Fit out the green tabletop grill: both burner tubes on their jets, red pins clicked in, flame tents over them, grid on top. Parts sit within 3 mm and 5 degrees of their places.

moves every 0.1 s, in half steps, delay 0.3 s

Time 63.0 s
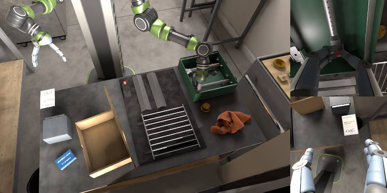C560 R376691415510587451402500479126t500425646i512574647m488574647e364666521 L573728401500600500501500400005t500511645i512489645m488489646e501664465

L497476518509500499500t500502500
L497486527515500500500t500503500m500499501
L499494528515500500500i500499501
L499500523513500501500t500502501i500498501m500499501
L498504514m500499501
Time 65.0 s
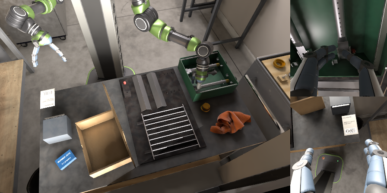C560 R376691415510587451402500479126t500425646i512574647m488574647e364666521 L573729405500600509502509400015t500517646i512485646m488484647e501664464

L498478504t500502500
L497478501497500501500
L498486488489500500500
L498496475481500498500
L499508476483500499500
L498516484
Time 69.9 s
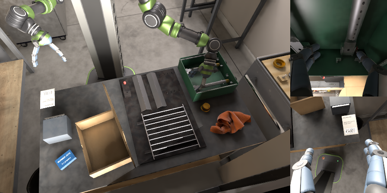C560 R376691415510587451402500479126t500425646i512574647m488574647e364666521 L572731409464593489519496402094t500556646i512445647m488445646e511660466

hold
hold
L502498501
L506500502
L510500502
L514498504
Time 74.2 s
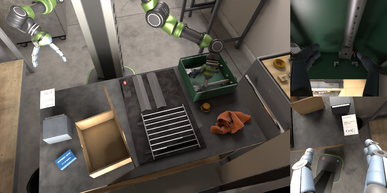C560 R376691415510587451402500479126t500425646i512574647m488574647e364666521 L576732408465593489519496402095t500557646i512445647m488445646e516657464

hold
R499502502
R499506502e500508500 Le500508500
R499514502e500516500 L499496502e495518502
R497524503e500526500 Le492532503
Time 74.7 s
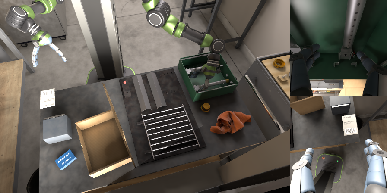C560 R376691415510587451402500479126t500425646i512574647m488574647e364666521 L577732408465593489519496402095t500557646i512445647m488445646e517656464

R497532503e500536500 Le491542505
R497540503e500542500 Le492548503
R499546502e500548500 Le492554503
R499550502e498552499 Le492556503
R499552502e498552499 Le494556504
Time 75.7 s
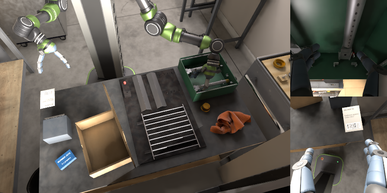C560 R376706415510587451402500479126t500425646i512574647m488574647e364679521 L577731408465593489519496402095t500557646i512445647m488445646e514672465

R499516502e500518500 Le500518500
hold
L499498502
R497502503
hold
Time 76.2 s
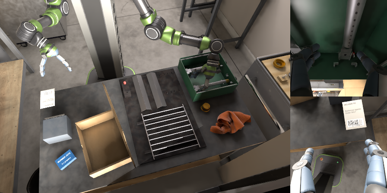C560 R376712415510587451402500479126t500425646i512574647m488574647e364687521 L577732408465593489519496402095t500557646i512445647m488445646e514680465

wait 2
L498498504501502503500t500503500i500496500m500497500
L498500504504504506500t500512500i500488500m500488500
L498500504505506509500t500514500i500486500m500486500
L500500504507506509500
L500500504507506509500
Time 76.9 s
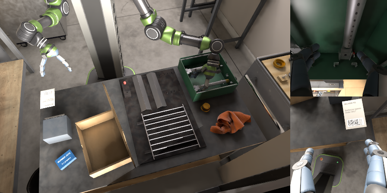C560 R376713415510587451402500479126t500425646i512574647m488574647e364687521 L577732408464593490519496402097t500558646i512443647m488444647e514679465

L500500504505506509500
L498500504504506510500
L498500504504506510500
L498502504507506509500
L497504503505506509500
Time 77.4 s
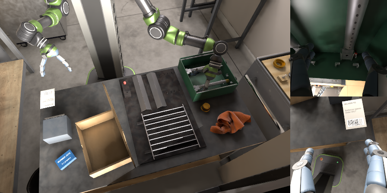C560 R376713415510587451402500479126t500425646i512574647m488574647e364687521 L577732409457590496514502401123t500571646i512430647m488430646e519676463

L490510498504504506500
L483514495
L477516492501502503500
L473514493
L473510493
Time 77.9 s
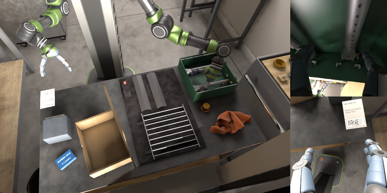C560 R376713415510587451402500479126t500425646i512574647m488574647e364687521 L576733409452588500510506401124t500571646i512430647m488430646e523673461

L475508493
hold
hold
hold
L497498501
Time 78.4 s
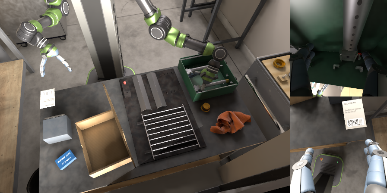C560 R376713415510587451402500479126t500425646i512574647m488574647e364687521 L571736407451587501510507401123t500571646i512430647m488430646e520675461

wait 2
L496498505
L494498508
L493500510
L496498509
L501498509
L504498506
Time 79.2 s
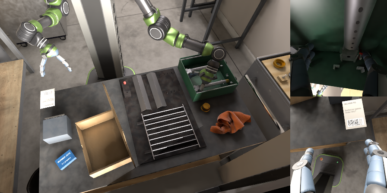C560 R376713415510587451402500479126t500425646i512574647m488574647e364687521 L570737407451587501510507401124t500571646i512430647m488430646e519675461

L508498506
L511498505
L513498505
L515498506
L515498506t500498501
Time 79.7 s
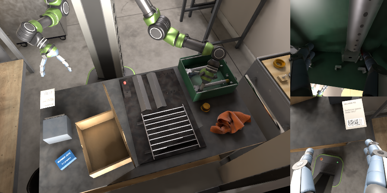C560 R376713415510587451402500479126t500425646i512574647m488574647e364687521 L571737408451587501510507401125t500572645i512430647m488430646e519675461

L517498507
L515498506
L516496509
L514496508
L514498508
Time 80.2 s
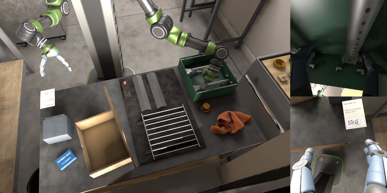C560 R376713415510587451402500479126t500425646i512574647m488574647e364687521 L575737409451587501510507401124t500571646i512430647m488430646e522673461

L511498505t500501499
L509498499
L505496498
hold
hold
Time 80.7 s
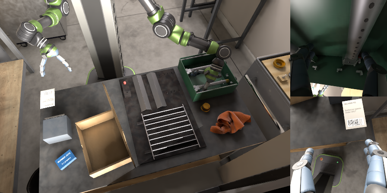C560 R376713415510587451402500479126t500425646i512574647m488574647e364687521 L578737410451587501510507401123t500571646i512430647m488430646e525671461

hold
L499484508t500495500i500504500m500505500
L499470513501500498500t500488500i500512500m500512500
L498466510501498494500t500495502i500503501m500503501
L493470506499496487500t500497500i500501500m500502500
L489478500498494484500t500499500i500500499m500501500
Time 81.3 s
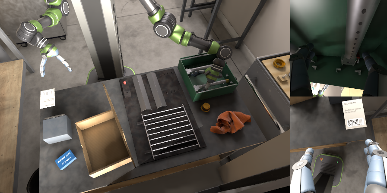C560 R376713415510587451402500479126t500425646i512574647m488574647e364687521 L578736410451587501510507401122t500571645i512431647m488431646e526670460

L486484496499494482500t500492500i500507500m500507500
L485488494499494482500t500498500i500502500m500502500
L485488494499496482500t500499500i500501500m500501500
L485490494499496482500t500494501i500506501m500505501
L487490495499496482500t500498500i500501500m500501500
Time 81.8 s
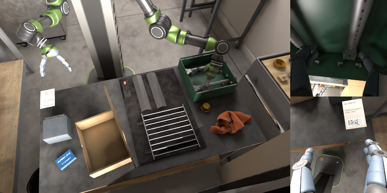C560 R376713415510587451402500479126t500425646i512574647m488574647e364687521 L578731411458591499513505401106t500562646i512438647m488439647e519676463

L491492496t500493501i500505501m500505501
Lt500503499i500498499m500498499
Lt500497500i500503500m500502500
L497498501t500504499i500499499m500498499
hold
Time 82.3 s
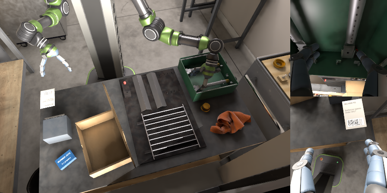C560 R376713415510587451402500479126t500425646i512574647m488574647e364687521 L576729409470595498516503401097t500557646i512442647m488443647e511681465

hold
L490498502
L484500502
L478500501
L478500501
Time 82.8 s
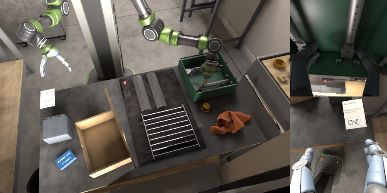C560 R376713415510587451402500479126t500425646i512574647m488574647e364687521 L575729409470595498517503401100t500559646i512442647m488442647e511681465

L482502501
L487504501
L494504499
L497504501
L499504502
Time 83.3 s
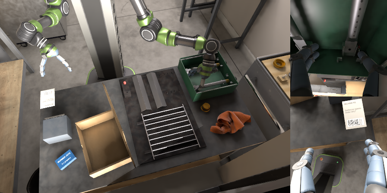C560 R376713415510587451402500479126t500425646i512574647m488574647e364687521 L572730409470595498517503401100t500559646i512442647m488442647e508682465

hold
hold
L497500503
hold
hold
hold
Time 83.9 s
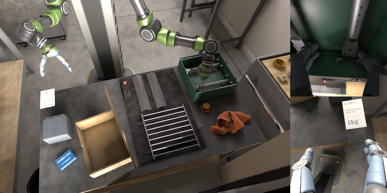C560 R376713415510587451402500479126t500425646i512574647m488574647e364687521 L571731409470595498517503401100t500560646i512442647m488442647e508683466

hold
L497494501t500499500
L497492501
L498490506
L499492508
L501496509
L499500506
L498504504
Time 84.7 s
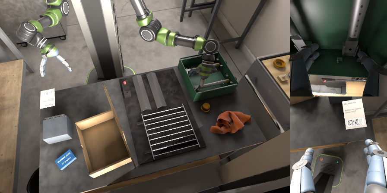C560 R376713415510587451402500479126t500425646i512574647m488574647e364687521 L571730409470595498517503401100t500559645i512442647m488442647e507683466

L499504502
hold
L497500501
hold
Lt500501500
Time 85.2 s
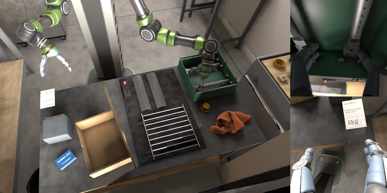C560 R376713415510587451402500479126t500425646i512574647m488574647e364687521 L571731410470595498517503401100t500559645i512442647m488442647e507683466

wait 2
L499500502
L501500503
L504500502
L507498503
L510498502
L512498503
L514500502
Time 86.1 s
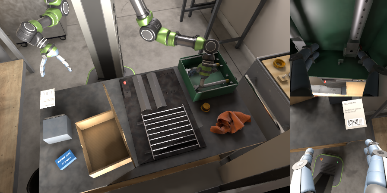C560 R376713415510587451402500479126t500425646i512574647m488574647e364687521 L572731410470595497517503401100t500560645i512442647m488442647e508683466

L514500502t500499500
L514502502
L512504503
L512504503
L512506503
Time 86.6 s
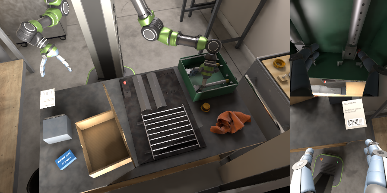C560 R376713415510587451402500479126t500425646i512574647m488574647e364687521 L575731410470595497517503401100t500559645i512442647m488442647e511681465

L512506503
L513506501501500498500
L513502501
L511494500
L513482499
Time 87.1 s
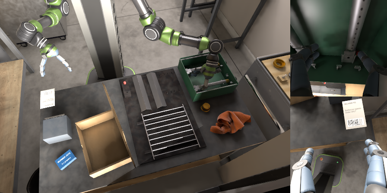C560 R376713415510587451402500479126t500425646i512574647m488574647e364687521 L578733410470595497517503401100t500559645i512442647m488442647e513680465

L514478497
L512480497
hold
hold
hold
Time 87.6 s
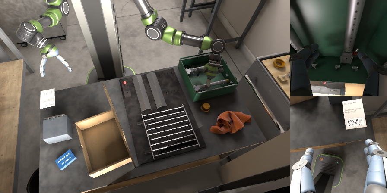C560 R376713415510587451402500479126t500425646i512574647m488574647e364687521 L581731410471596498517503401100t500559645i512442647m488442647e515679464

hold
L482502501497500497500
L469508502495500496500
L457512503494500493500
L459512504494500493500
L467514506
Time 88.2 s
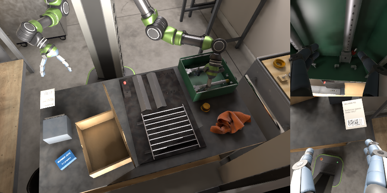C560 R376713415510587451402500479126t500425646i512574647m488574647e364687521 L581730409472596497517502401100t500559645i512442647m488442647e516678464

L481516505
L490514504
L495510502
L497506503
hold
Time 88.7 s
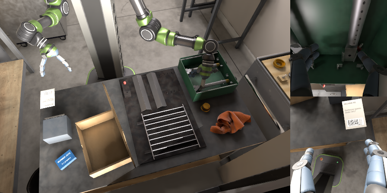C560 R376713415510587451402500479126t500425646i512574647m488574647e364687521 L574734410475597494517499401100t500559645i512442647m488442647e507683467

hold
L498500504
hold
hold
hold
hold
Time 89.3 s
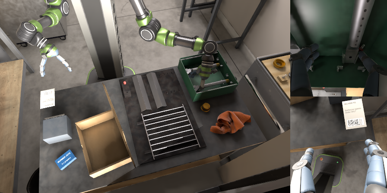C560 R376713415510587451402500479126t500425646i512574647m488574647e364687521 L574735410475597494517499401100t500559645i512442647m488442647e507683467

L497500501
hold
L500502500
L502502501
L507500503
L512500503
